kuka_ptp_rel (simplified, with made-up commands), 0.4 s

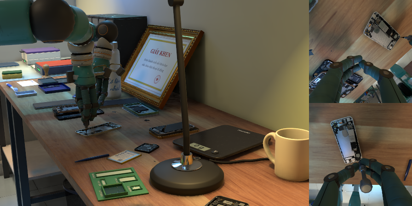R joints 109 58 -82 102 91 -80 153, 509 -126 64, 0 0 -100, 9 -100 0, 3, tips 0 -11 144, 12 9 146, -12 11 145. L joints 108 27 -70 47 -81 95 -95, 581 20 56, -28 -12 -95, -70 -65 29, 0, tips 0 4 144, 12 -4 146, -12 -5 146. Torso joints 382. Base. Camera 172 -1256 391, 43 87 -25, 90 -45 -2

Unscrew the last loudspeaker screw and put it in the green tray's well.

R: PTP_REL {A1 0.30, A2 -0.13, A3 -0.14, A4 0.28, A5 -0.02, A6 0.03, A7 -29.98}
R: GRIP(0.0)
L: PTP_REL {A1 0.14, A2 0.14, A3 0.05, A4 0.20, A5 0.03, A6 0.08, A7 0.13}
SET_torso({t1 -1.0})
